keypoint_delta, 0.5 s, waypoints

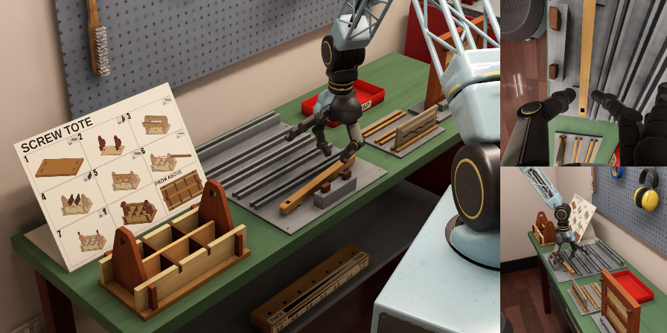R 215 983 1615, 0 100 0, -78 0 63, 27, tips 0 -26 176, 30 125 157, 0 24 178, -30 124 157. Camera 1043, 0 54 84, 100 0 0

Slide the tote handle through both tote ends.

R500538499504500497497500503t500501500i500500499m500499500r500500500
